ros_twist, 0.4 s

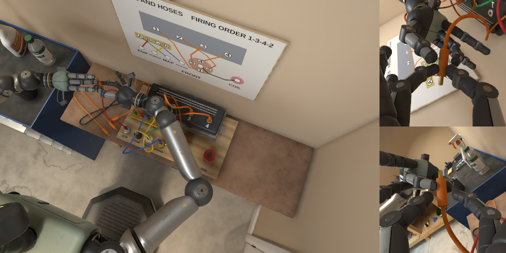R 607 100 339, -1 100 -1, 75 0 -66, 26, tips 0 -23 145, 23 103 129, 0 21 147, -23 103 129. L 608 127 350, 42 -89 -18, 39 35 -85, 7, tips 0 13 144, 23 -78 145, 0 -12 146, -23 -77 145. Base. Camera 308 -400 1309, 27 11 -96, 38 -93 0

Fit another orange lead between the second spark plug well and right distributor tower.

right_twist: {linear: {x: -0.002, y: 0.001, z: -0.002}, angular: {x: 0.00, y: -0.01, z: 0.01}}
right_gripper: {position: 0.026}
right_thumb: {thumb_x: 0.000, thumb_y: 0.000, thumb_z: 0.000}
right_index: {index_x: 0.000, index_y: 0.000, index_z: 0.000}
right_middle: {middle_x: 0.000, middle_y: 0.000, middle_z: 0.000}
right_ring: {ring_x: 0.000, ring_y: 0.000, ring_z: 0.000}
left_twist: {linear: {x: -0.001, y: -0.002, z: -0.001}, angular: {x: 0.00, y: 0.00, z: 0.00}}
left_gripper: {position: 0.000}
left_thumb: {thumb_x: 0.000, thumb_y: 0.000, thumb_z: 0.000}
left_index: {index_x: 0.000, index_y: 0.000, index_z: 0.000}
left_middle: {middle_x: 0.000, middle_y: 0.000, middle_z: 0.000}
left_ring: {ring_x: 0.000, ring_y: 0.000, ring_z: 0.000}
cmd_vel: {linear: {x: 0.000, y: 0.000}, angular: {z: 0.000}}
